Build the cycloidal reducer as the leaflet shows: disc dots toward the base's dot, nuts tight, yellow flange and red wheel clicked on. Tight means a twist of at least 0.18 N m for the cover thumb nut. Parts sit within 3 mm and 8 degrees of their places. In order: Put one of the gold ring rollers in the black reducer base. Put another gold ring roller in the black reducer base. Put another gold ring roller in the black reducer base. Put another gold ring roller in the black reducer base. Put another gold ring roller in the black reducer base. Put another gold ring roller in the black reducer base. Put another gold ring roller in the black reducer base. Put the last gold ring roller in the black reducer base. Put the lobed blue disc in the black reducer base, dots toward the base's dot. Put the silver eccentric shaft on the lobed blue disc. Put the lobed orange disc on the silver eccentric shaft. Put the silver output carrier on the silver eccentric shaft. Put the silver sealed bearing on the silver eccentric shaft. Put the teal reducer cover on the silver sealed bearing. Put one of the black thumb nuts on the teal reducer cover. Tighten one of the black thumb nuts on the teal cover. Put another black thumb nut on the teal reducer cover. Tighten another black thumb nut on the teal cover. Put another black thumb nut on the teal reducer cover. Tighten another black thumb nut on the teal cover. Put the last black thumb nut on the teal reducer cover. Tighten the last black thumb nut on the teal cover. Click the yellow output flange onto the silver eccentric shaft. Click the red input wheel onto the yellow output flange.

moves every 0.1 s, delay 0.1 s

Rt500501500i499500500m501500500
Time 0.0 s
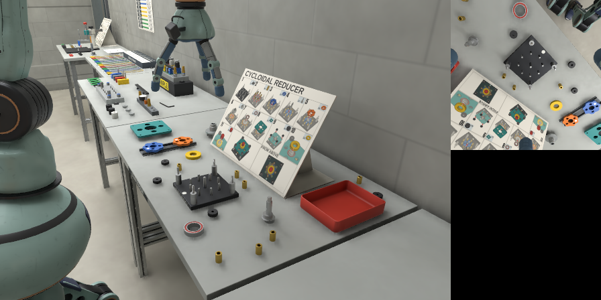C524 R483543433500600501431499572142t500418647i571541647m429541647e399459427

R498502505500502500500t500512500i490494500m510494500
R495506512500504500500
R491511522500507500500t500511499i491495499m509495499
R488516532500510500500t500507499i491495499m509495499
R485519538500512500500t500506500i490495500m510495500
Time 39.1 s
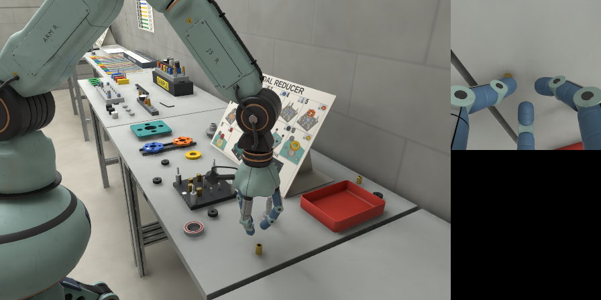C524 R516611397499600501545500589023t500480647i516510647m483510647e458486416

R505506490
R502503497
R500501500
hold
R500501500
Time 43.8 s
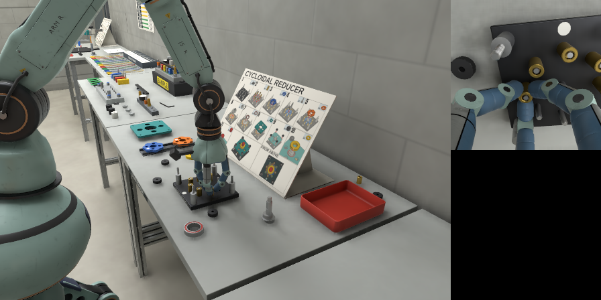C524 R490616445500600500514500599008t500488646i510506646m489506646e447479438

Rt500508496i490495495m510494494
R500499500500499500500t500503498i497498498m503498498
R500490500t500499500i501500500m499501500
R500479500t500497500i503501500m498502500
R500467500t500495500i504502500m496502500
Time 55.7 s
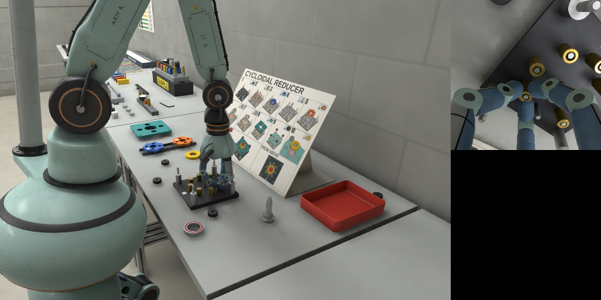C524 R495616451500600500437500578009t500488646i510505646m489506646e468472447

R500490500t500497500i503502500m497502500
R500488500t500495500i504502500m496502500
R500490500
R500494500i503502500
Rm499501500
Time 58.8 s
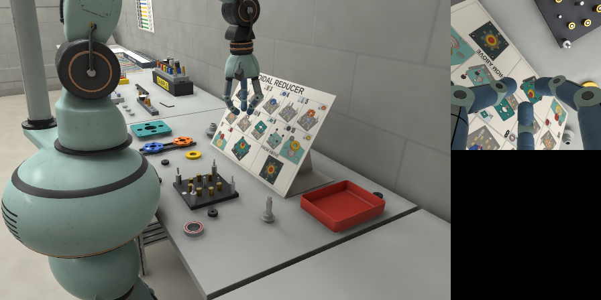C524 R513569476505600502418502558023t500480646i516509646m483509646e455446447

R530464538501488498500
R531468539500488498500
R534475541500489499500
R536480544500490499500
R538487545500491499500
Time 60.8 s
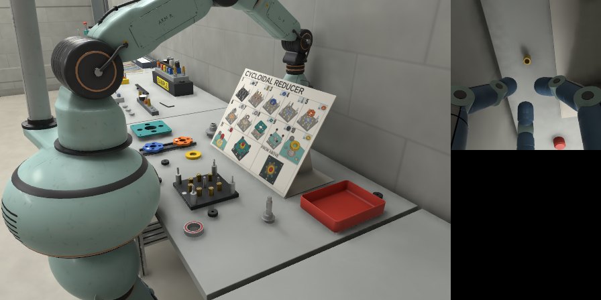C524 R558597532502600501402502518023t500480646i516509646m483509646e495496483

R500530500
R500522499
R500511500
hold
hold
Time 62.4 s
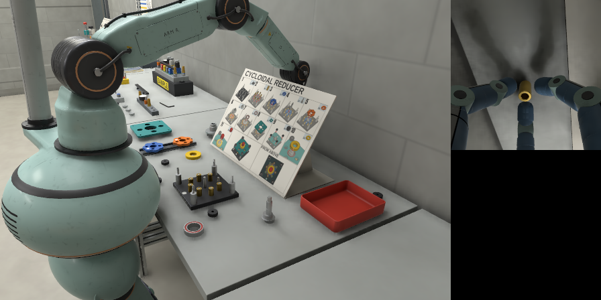C524 R558619531503600502402502518022t500481646i516509646m483509646e499509486

Ri496498500m504498500
Rt500505500i496497500m504498500
Rt500505500i496497500m504498500
Ri496497500m504498500
Rt500502499i496498498m504498498
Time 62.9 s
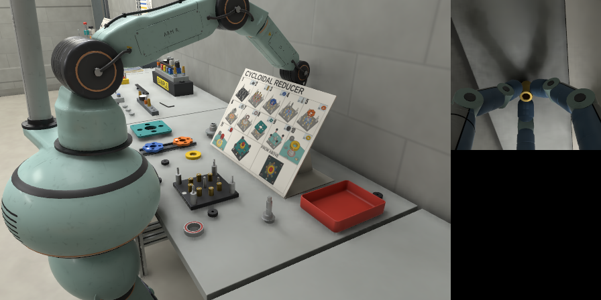C524 R558619531503600502402502518011t500487647i512507647m488507647e499509486

Rt500506496i491495494m509495494
Rt500510494i486492491m514492491
Ri486493491
R500498500
R500491500
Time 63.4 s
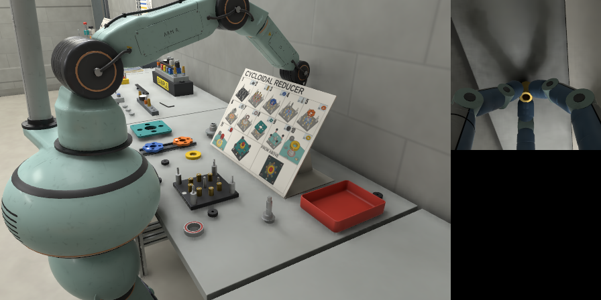C524 R558619531503600502402502518009t500488646i510506646m489506646e499509486

R500481500
R500468500
R500458500
R501449500
R501445500
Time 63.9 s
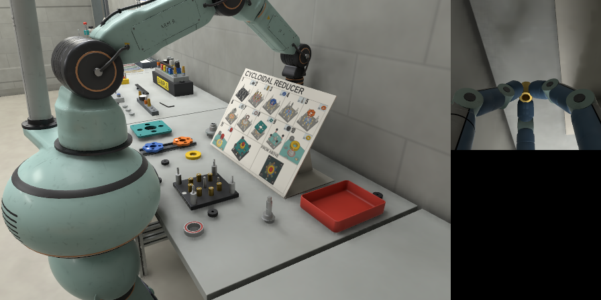C524 R558603531503600502402503518008t500488646i510506646m489506646e497500484

R500444500
R500444500
R499443500
R499444500500500500500
R498444499
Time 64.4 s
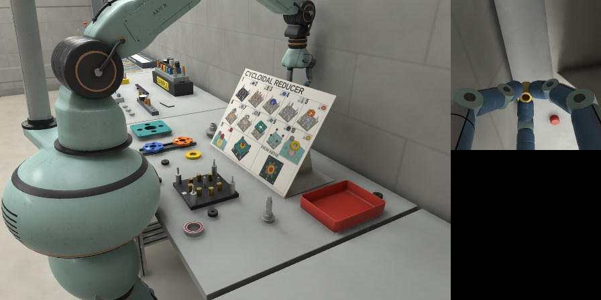C524 R558572531503600502402503518008t500488646i510506646m489506646e491485480

R497445495500501500500
R492451484500504500500
R488459473499508501500
R485474465499510502500
R484489462499510503500i488493493
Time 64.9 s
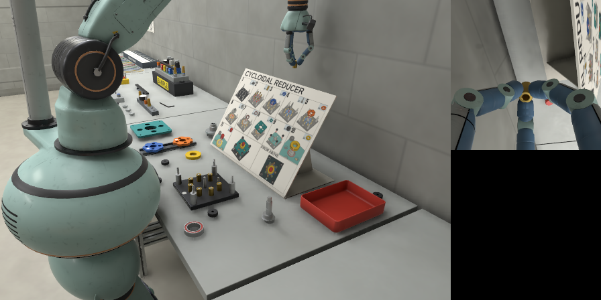C524 R554546522503600502404503526008t500488646i510506646m489506646e483471472

R487497469498508503500
R492499480498506502500
R496501491
hold
hold
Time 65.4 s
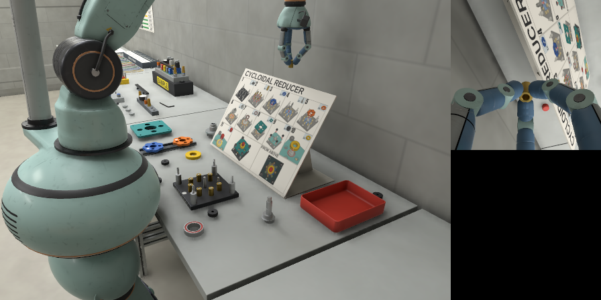C524 R549544510501600500407500537008t500488646i510506646m489506646e478462464

R500500500
hold
B498503500
B495507500
B491513500
B487518500
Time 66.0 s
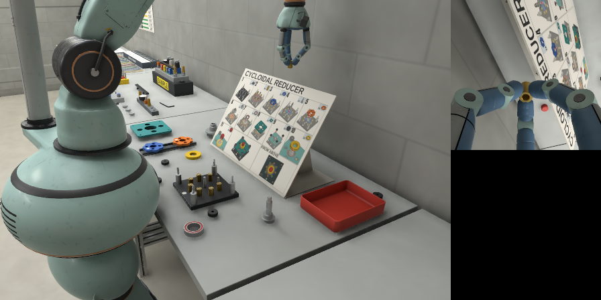C524 R548544510500600500407500537008t500488646i510506646m489506646e476463465

B484522500
B482526500
B480529500
B478532500
B476534500
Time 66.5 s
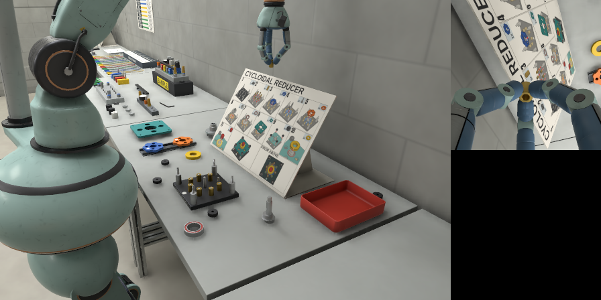C524 R532544514500600500407500537008t500488646i510506646m489506646e461463468

B475536500
B475536500
B475536500
B476535499
B477534499
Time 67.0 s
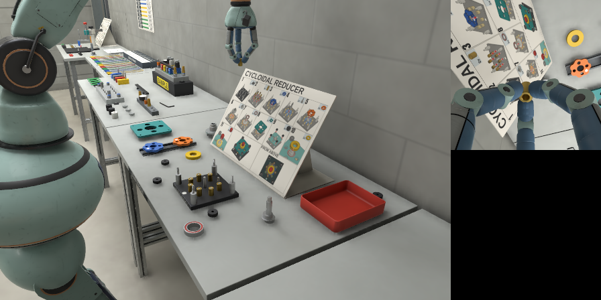C524 R511544518500600500407500537008t500488646i510506646m489506646e438463473

B478531500
B480528500
B483525500
B486521500
B489516500
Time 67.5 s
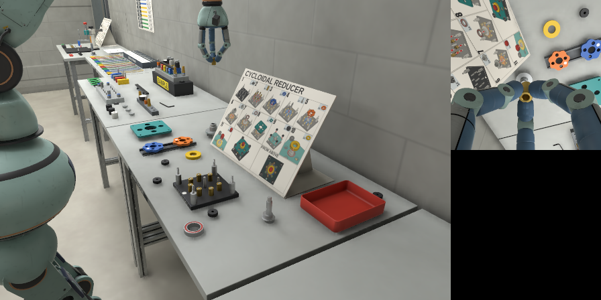C524 R489544523500600500407500537008t500488646i510506646m489506646e418463477

B492511500
B495506500
hold
hold
hold
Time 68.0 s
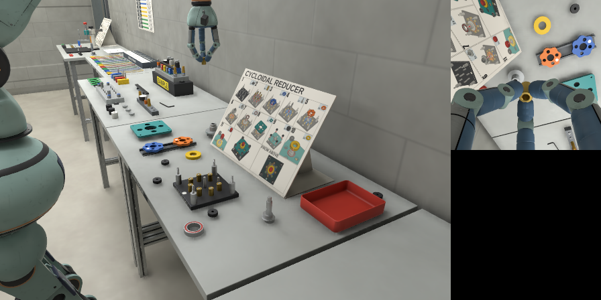C524 R482544524500600500407501537008t500488646i510506646m489506646e411463478

hold
hold
R499510500
R500523500
R500538500
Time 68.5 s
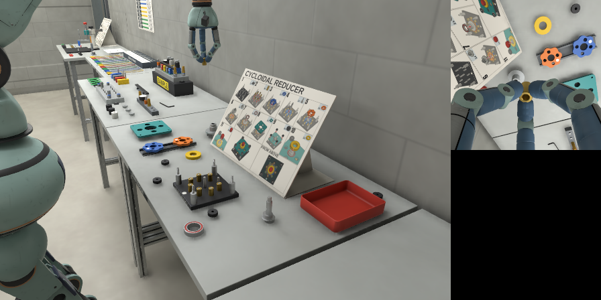C524 R482546524500600500407500537008t500488646i510506646m489506646e412463478

R500548499
R501555492500502500500
R503555482500505500500
R505547466501508499500
R507537453501511499500
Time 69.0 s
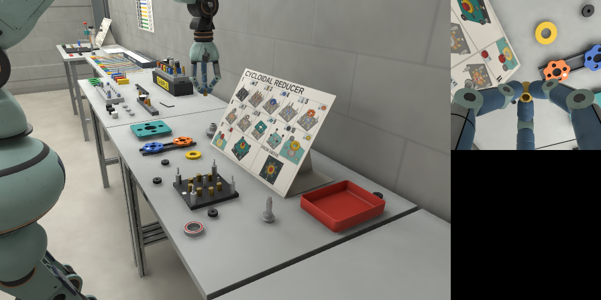C524 R483572520500600499408500540008t500488646i510506646m489506646e418469481

R508528447500513500500
R508526445500514500500i489492493m514493492
R509526444500515499500
R509527443499515500500
R508526445499514500500
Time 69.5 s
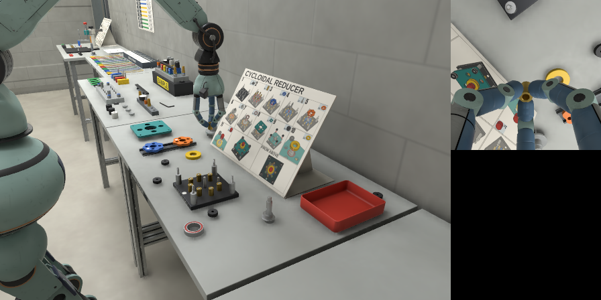C524 R489589492500600500421500562008t500488646i511506646m489506646e426471470

R508526446500514500500
R508525449500513499500
R507525456499511499500
R504523469499508500500
R502518484500504500500i488494493m513493492
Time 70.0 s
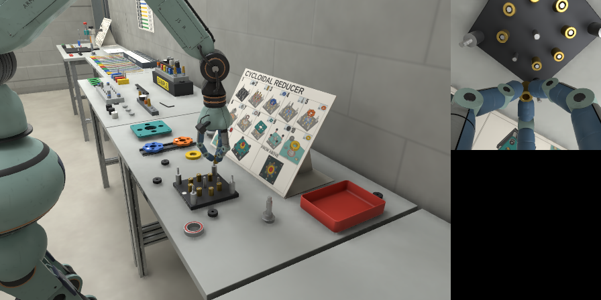C524 R494604464500600500439500579008t500488646i511505646m489506646e435478458

R501510493
hold
R500500500
R500500501499500500500
hold
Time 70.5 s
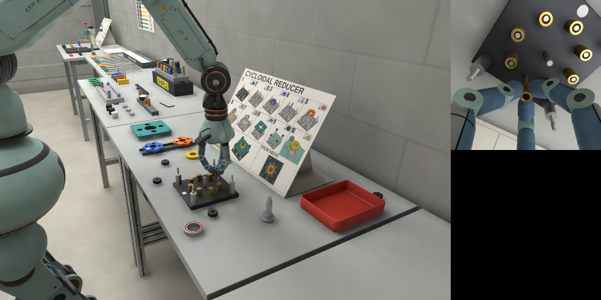C524 R494609459500600500442500581008t500488646i511506646m490506646e438481455

hold
R501503500
R502507501
R502511501
R501512501
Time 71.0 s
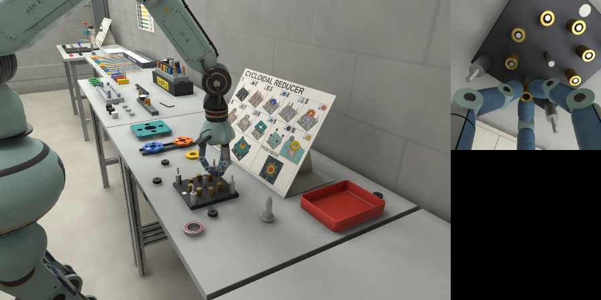C524 R495610459500600500442500581008t500488646i511506646m490506646e439482456

R499512500
R499511500i487494493m512492493
R500507500
hold
hold
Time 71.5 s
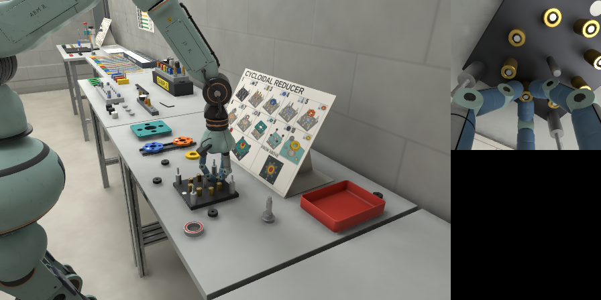C524 R495616460500600500442500581008t500488646i511506646m489506646e441486456

Rt500507496i491495495m510494494
R500499500t500503499i497498499m503498499
R500495500t500499500i501500500m499501500
R500491500t500497500i503502500m497502500
R500489500t500495500i504502500m496502500
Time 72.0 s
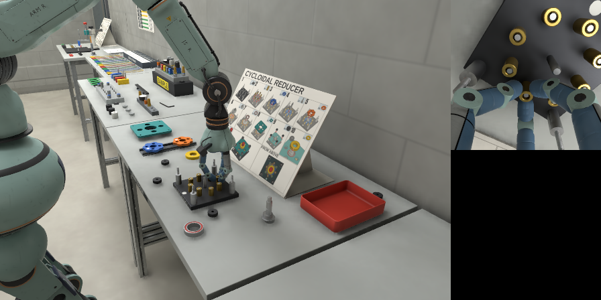C524 R495615460500600500442500581011t500487646i511507647m488506647e441485456

R500489500
R500494500i503502500
R500498500t500498500m499501500
Rm499501500
hold
R500499500t500494500i505503500m494503500
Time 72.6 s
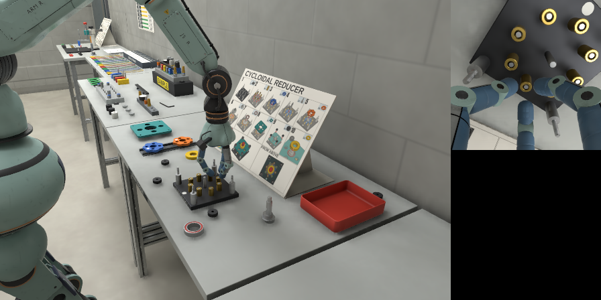C524 R495611460500600500442500581020t500482646i516509646m484509647e439483456

R499491501t500482500i515509500m484509500
R497482504500499500500t500473500i524514500m476514500
R488475513500496500500
R478476523500494500500
R468487533500491500500
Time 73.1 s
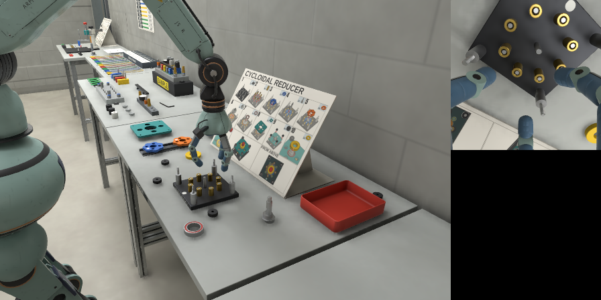C524 R491603463500600500439501579072t500455647i538522647m462522647e435477457

R462501540500489501500
R461507542500489501500
R460508542501489500500
R459509542501489500500
R460509542500489501500
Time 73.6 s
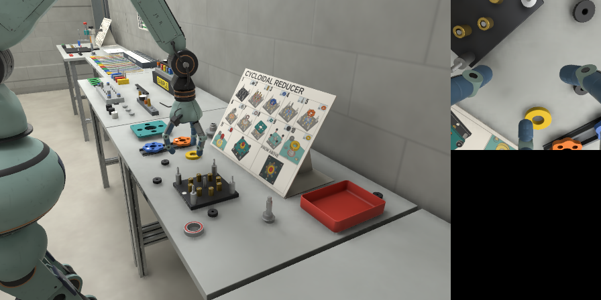C524 R470604485501600500424501565078t500453646i541524646m459523647e425469469

R460508542500489501500
R459508543501489501500
R459509543501488500500
R460509541501489500500
R463509538501490501500
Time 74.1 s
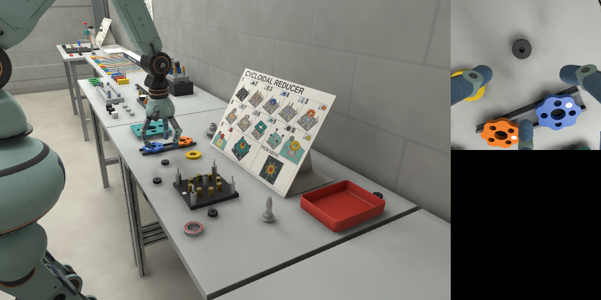C524 R447609508501600499412501547078t500453646i541524646m459523647e416469484

R468509534501491501500
R477509525501493501500
R485509515500496500500
R493506507
hold
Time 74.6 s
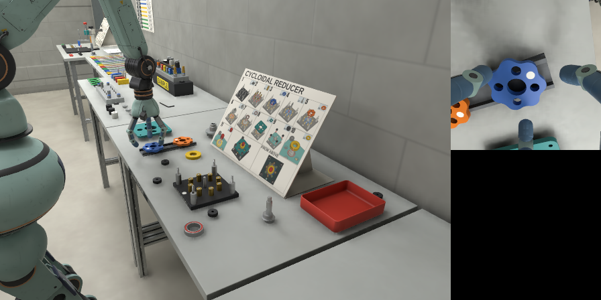C524 R434613521501600499407501536078t500453646i541524646m459523647e409472495

R501500500501500501500
hold
hold
R502504500
R504508499
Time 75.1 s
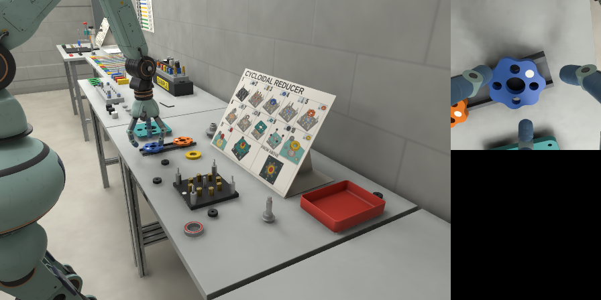C524 R433614522500600500407500536078t500453646i541524646m459523647e410472496

R503510499
R501510500
R500509500
R500507500
R500504500
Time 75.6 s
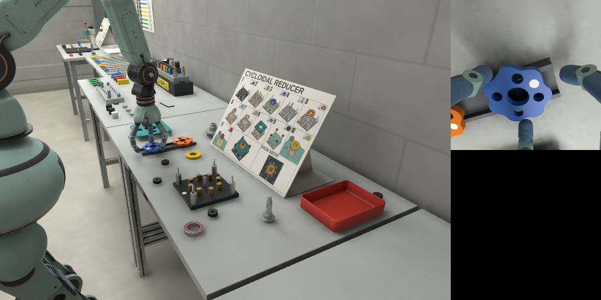C524 R434619521500600500407500536078t500453646i541524646m459523647e412476498

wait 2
R500500500
Rt500506500i495497500m505497500
Rt500512500i490494500m510494500
Rt500512500i490494500m510494500
Rt500499500i490494500m499500500
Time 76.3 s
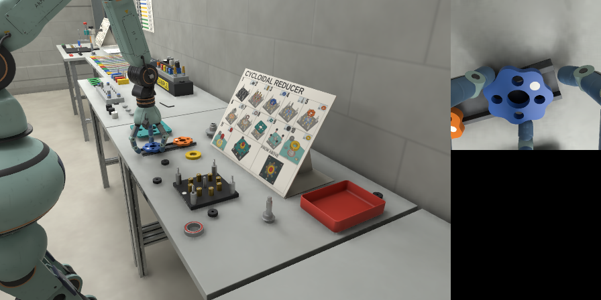C524 R434620521500600500407500536070t500457647i537521647m462522647e413477498

Rt500502499i499499500m501497499
Rt500507498i495497498m508493498
Rt500514497i491495496m516490496
Rt500516497i486492495m519488495
R500499500i490494497m517486495
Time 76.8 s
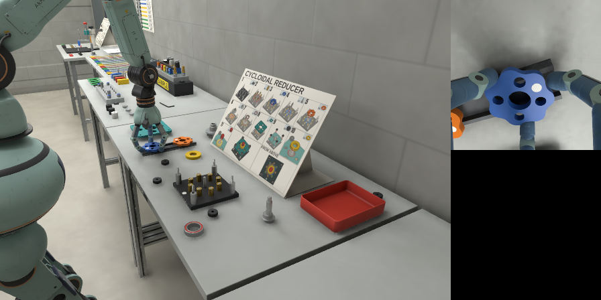C524 R434620521500600500407500536060t500460646i527515645m465524647e413477498

R503493496499501500500t500514496m515484495
R507486491i493496498
R514483480498503501500m514483495
R522484468496505501500
R529487460495506501500
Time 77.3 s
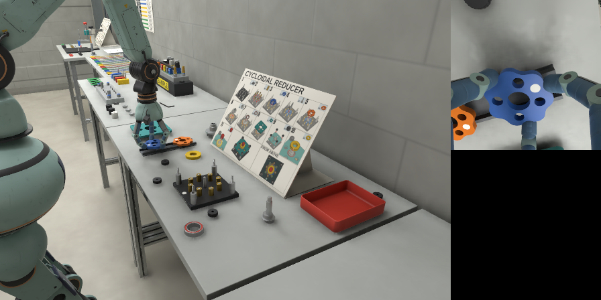C524 R438615517499600498408500538057t500461646i524514644m466524646e413473494

R532489456494506502500
R532490455494506502500i494497498m514483495
R532490454494506501500
R533490453493506500500
R533490454493506500500m514482495
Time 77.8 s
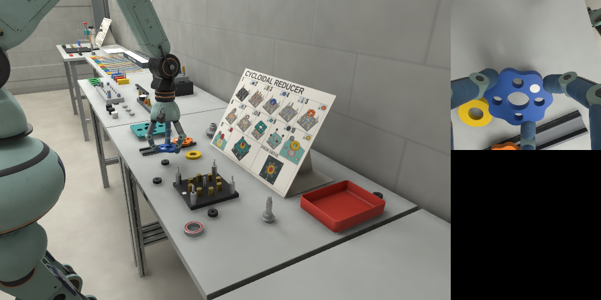C524 R455608493496599489413501549057t500460646i524514644m465523646e421471480

R533490454494506501500
R533490453494506501500
R532491454493506500500
R533493455493506500500
R528503461494505500500
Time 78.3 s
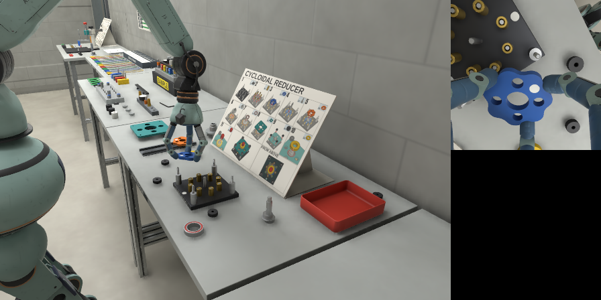C524 R473603467493598479419506558057t500460646i523514644m465523647e428472467

R523513468495504500500i495497498m514482495
R514519481
R506518493498501499500
R501511499
hold
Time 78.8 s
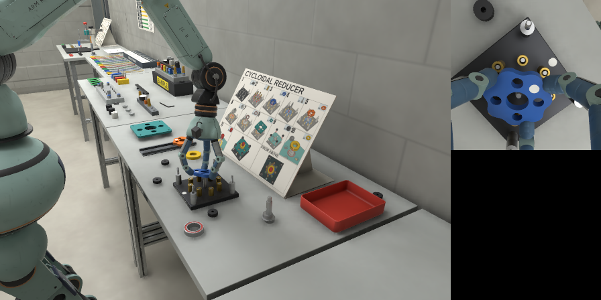C524 R483609453491596473423510563057t500460646i523514644m464522647e436481462

Ri497497499
hold
hold
R499503499501499500500
R498507498502498500500
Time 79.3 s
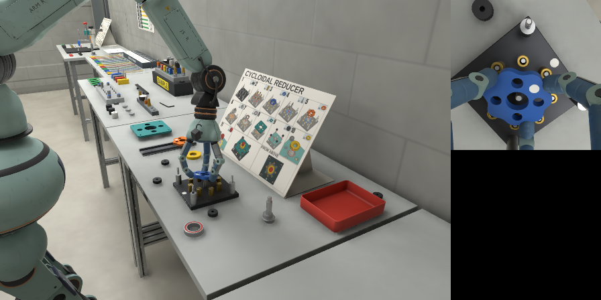C524 R483610453491596473423511563057t500460646i524514644m464522647e437481462

R499509498501498499500
R499508499i497498499m514482495
R500505500500500500500
R500502501
hold
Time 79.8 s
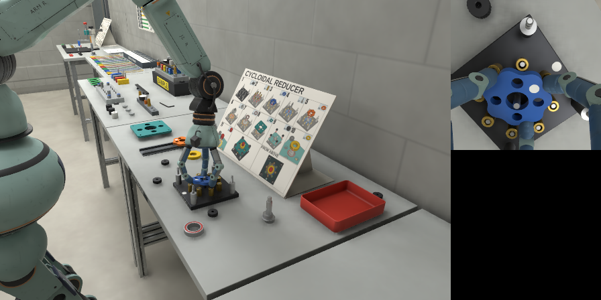C524 R483613453492596474422510561057t500460646i523514644m464522647e438483462

R500500500
Rt500511497i499498499m511486496
Rt500504499i500499500m504495499
R500498500500499500500t500499500i501501500m499501500
R500492500501499500500t500497500i503502500m497502500
R500484500504500499500t500495500i504503500m496502500
